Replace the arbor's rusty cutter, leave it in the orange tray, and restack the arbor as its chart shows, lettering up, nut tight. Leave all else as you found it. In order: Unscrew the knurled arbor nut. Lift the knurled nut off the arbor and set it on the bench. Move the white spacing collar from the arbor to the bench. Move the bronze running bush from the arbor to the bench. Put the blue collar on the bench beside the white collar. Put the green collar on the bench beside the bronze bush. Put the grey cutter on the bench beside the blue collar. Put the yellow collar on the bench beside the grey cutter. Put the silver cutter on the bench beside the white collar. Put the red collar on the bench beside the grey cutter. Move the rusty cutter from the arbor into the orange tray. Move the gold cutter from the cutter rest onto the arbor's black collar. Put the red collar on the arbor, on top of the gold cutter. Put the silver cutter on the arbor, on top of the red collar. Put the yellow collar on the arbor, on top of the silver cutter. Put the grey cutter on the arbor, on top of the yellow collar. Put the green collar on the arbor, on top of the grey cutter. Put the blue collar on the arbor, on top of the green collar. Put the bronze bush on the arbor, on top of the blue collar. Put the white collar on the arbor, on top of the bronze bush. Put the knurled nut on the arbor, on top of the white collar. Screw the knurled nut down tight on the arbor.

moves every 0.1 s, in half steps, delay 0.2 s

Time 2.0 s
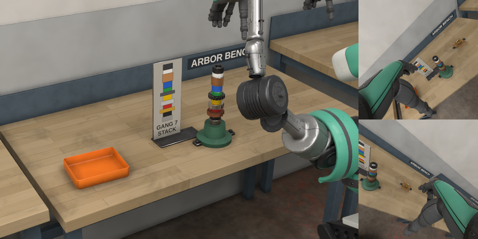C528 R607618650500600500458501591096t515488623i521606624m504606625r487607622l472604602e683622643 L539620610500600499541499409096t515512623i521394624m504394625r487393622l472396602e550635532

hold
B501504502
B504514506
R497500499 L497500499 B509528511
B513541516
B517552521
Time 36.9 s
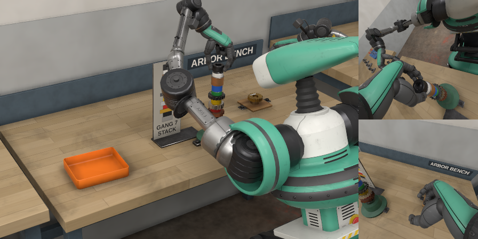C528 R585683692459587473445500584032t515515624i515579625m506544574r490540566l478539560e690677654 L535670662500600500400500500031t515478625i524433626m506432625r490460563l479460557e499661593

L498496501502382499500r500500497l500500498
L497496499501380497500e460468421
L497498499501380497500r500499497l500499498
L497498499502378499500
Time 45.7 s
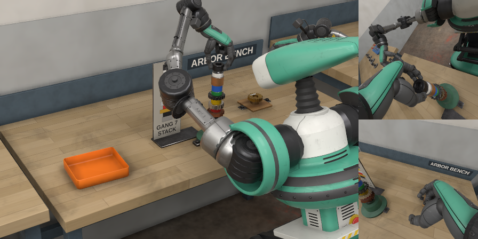C528 R585683692458587473445500584032t515515624i515579625m506544574r490540566l478539560e690677654 L535669662500600499401500486031t515478624i524433625m506432625r490459562l479460556e496660590

L500496500501382497500e459472424
L500496500501382497500t503477494m499511496r500499497l500499498
L499496498502382499500
L500498500500382500500r499499498l500500498e518438469
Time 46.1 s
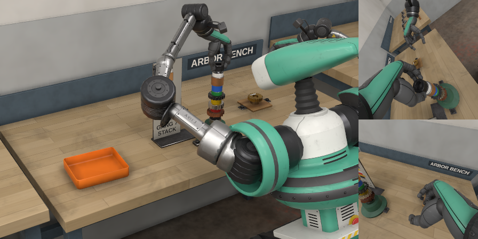C528 R585683692458587473445500584032t515515624i515579625m506544574r490540566l478539560e690677654 L535669663500600500440500420031t515477624i525432625m507431625r490459559l479459554e487655575

L500498500500382500500
L502498499499382498500
L501496497502382499500i498511497r500499499l500499499e564436524
L499496498500382500500
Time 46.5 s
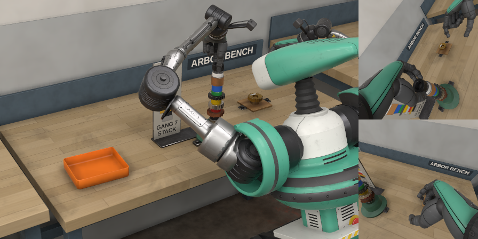C528 R585683692459587473445500584032t515515624i515579625m506544574r490540566l478539560e690678654 L535669663500600499517499401031t516477624i525432625m506431625r490459557l479459552e493644572

L499496498501406502500e570456534
L502500499500450500500
hold
L499498498
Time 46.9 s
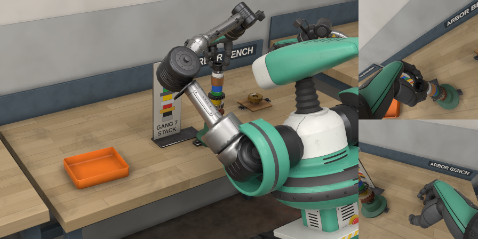C528 R585683692459587473445500584032t515515624i515579625m506544574r490540566l478539560e690678654 L535669663500600500577500436031t517477625i524431625m506431625r490458556l478458551e504635578

hold
L501496497
L501486497
L499474498
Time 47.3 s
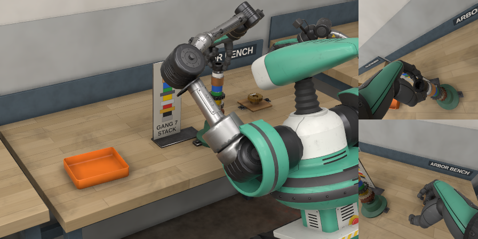C528 R585683692459587473445500584032t515515624i515579625m506544574r490540566l478539560e690678654 L535669663500600500578500437031t517477625i524431625m506431625r490458556l478458551e505635578

L498456494
L494448485
L482456466500502500500
L468478448500504500500e468494453
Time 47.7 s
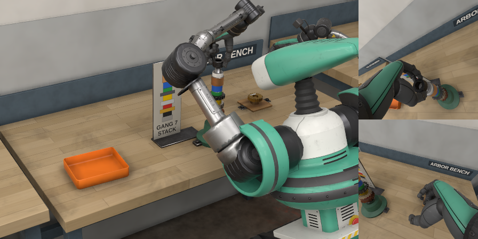C528 R585683692459587473445500584032t515515624i515579625m506544574r490540566l478539560e690678654 L535663662500600500578500437031t517477625i524431625m506431625r490458556l478458551e506633577

L457512431
L457540425500506500500
L464574437498506501500
L473590455e449538454
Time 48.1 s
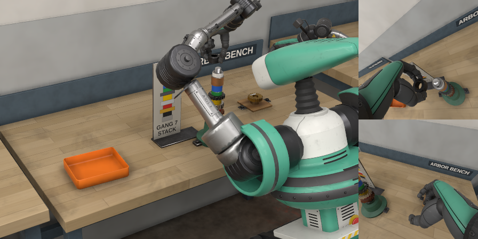C528 R585683692458587473445500584032t515515624i515579625m506544574r490540566l478539560e690678654 L528661651500600501577500436031t517477625i524431625m506431625r490458556l478458551e496635566

L479602465498504501500e457538463
L481604469e461540468
L481604469500504500500e463544472
L481606469500504500500e468544474
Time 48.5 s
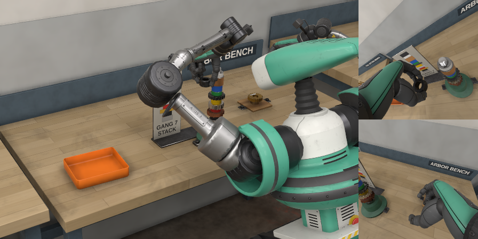C528 R585683692458587473445500584032t515515624i515579625m506544574r490540566l478539560e690678654 L523680642500600500574500433031t517477625i524431625m506431625r490458556l478458551e487643558

L484606470500504500500e470544473
L484606470500504500500e473546476
L484606470e474548478
L482602471500504500500t500478494i498512497r500499499e478546477
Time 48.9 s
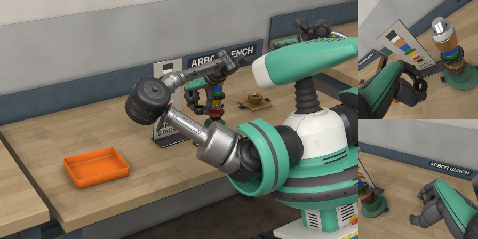C528 R585683692459587473445500584032t515515624i515579625m506544574r490540566l478539560e690678654 L519701635500600500572500431031t517477625i524431625m506431625r490458556l478458551e480652552

L484600472e482542481
L486594476498504501500
L491578484
L496562491
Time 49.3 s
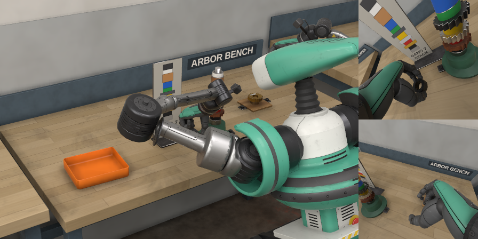C528 R585683692459587473445500584032t515515624i515579625m506544574r490540566l478539560e690678654 L516722630500600500571500429031t516477625i524432625m506431625r490457556l478458551e476661548

L499544496
L500532500t501483496i498509498m500509497
L500518500t500494499i499503499m500503499
Lt500501500i500499500m500499500
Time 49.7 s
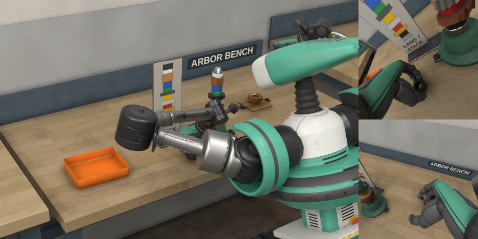C528 R585683692459587473445500584032t515515624i515579625m506544574r490540566l478539560e690678654 L515734628500600500570500429031t516477625i524432625m506431625r490457556l478458551e475666550

Lt500501500m500499500
Lt500502500i500498500m500499500
Lt500503500i500498500m500498500
Lt500507500i500495500m500495500r500501501l500501501
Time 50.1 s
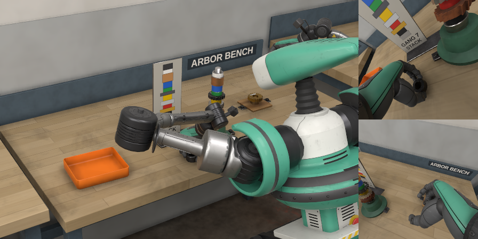C528 R585683692459587473445500584032t515515624i515579625m506544574r490540566l478539560e690678654 L515735628500600500570500429034t515478624i524429625m505428625r490457556l478458551e475666550

Lt500511500i500491500m500490500r500501502
Lt500512500i500493500m501492500r500501505l501502505
Lt500512501m501494500r500501504l500501504
Lt500510500m501497500r500501507l500501503
R497498499 L502500499l501502503
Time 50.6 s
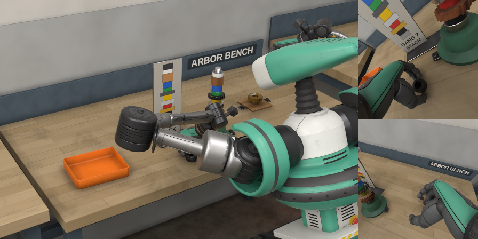C528 R585683692459587473445500584032t515515624i515579625m506544574r490540566l478539560e690678654 L515735628500600500570500429049t515484624i524421625m506420625r490458559l478460554e475666550

R489494494 L501490497t500507500m500501500r500501505l501501503
R477488486500502500500 L499472498502500499500m500501500l501500504e504484488
R459480473 L497446499501502497500t500489500i499504500m500504500r500500501l500499502
R443474465 L495432498502504495500t500498500i499500500m500501500
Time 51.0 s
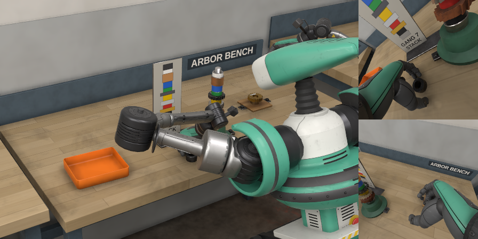C528 R584683691458587473446500584032t515515624i515579625m506544574r490540566l478539560e689677655 L515734628500600500570500429058t515492624i524421625m507419625r490460565l479462558e475665549

R426468456500502500500 L485432495506510489500t500497500i499500500m500501500
R418466451500504500500 L476440494512516482500t500499500i500498500
R413464449 L471452492514520477500t500498500
R414464448501504502500e428464535 L470460490516522474500
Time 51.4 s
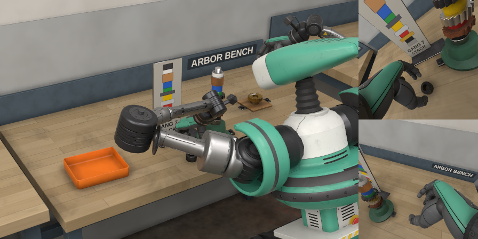C528 R572677684458587473447501585032t515515624i515579625m506544574r490540566l478539560e679673662 L514722628505600503567499425053t515488624i523421625m506421625r490460566l479461559e475665537

R417466449e423460529 L468466491516522474500
R420470452500504500500e424462524 L469466493516522476500
R426480456e428470520 L469466493516522476500
R438494463e441476513 L469470493516522476500
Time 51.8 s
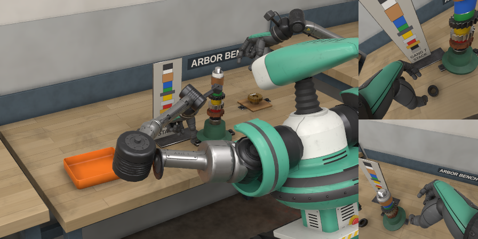C528 R555671674457587474449500586032t515515624i515579625m506544574r490540566l478539560e663666668 L508714627523597511554497416051t515486624i524421625m506421625r490460566l479461559e477674520

R455506475 L471474492514520477500
R472508485 L476476494513518480500
L483482496509512485500
R499500498501500502500 L489488500507508491500
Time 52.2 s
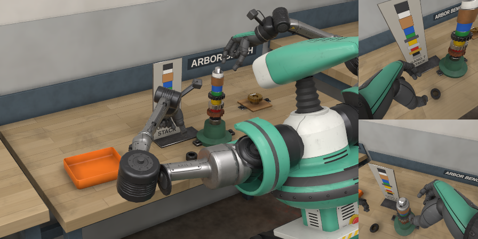C528 R543670667458587475450501586032t515515624i515579625m506544574r490540566l478539560e654663670 L503708625541590517541498409051t515486624i524421625m506421625r490460566l479461559e480679511

L496494500
hold
hold
hold
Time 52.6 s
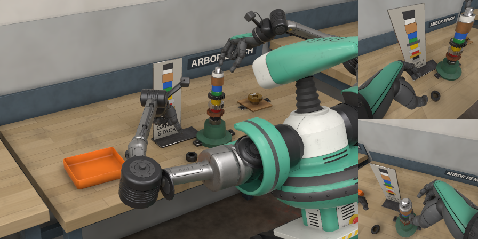C528 R543670667457587475450500586032t515515624i515579625m506544574r490540566l478539560e654663670 L501705625547587518537500407051t515486624i524421625m506421625r490460566l479461559e480679510

R489506494
R478512489t500503500i500497500
R470518484t500506500i500495500
R469520482
R475518486t500505500i500495500
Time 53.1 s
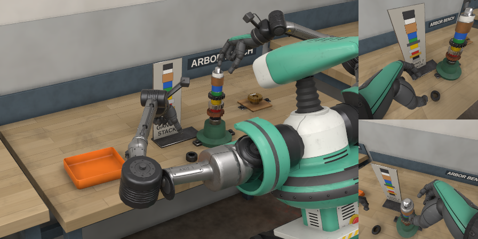C528 R540672665457587475450500586030t515516625i515578625m506544574r490540566l478539560e651663671 L501705625546587518537500407051t515486624i524421625m506421625r490460566l479461559e480679510

R483512490t500504500i500495500
Rt500504500
R497500497t500504500i500495500
Rt499500500i500495500
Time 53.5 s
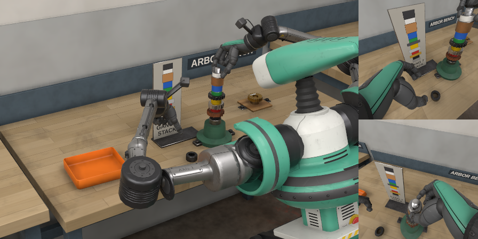C528 R535675663457587475450500586021t516522625i515572625m506543574r490540566l478539560e647663671 L501705625546587518537500407051t515486624i524421625m506421625r490460566l479461559e480679510

Rt500501500i500499500
Rt501510498i501492498m500500499r500500498l501500499
Rt502520495i502484495m500500497r500500497l501500497
Rt502525493i503479493
R501492502t502523493m500500497r500500497l501500497
R501480502t502524493i503479494m500500497r500500497l501500497
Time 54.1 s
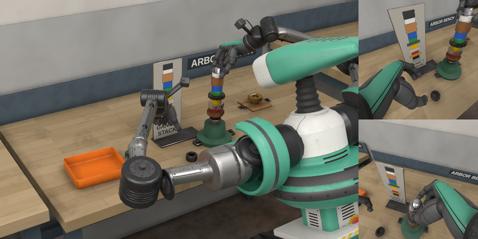C528 R535675662457587475450500586018t516524624i515569625m506544572r490540564l479539558e647663671 L501705625546587518537500407051t515486624i524421625m506421625r490460566l479461559e480679510

R500456500m500500497
R502432499m500500497r500500497l500500498
R510426504t502523493i502478493m500500497l500500498
R524436516
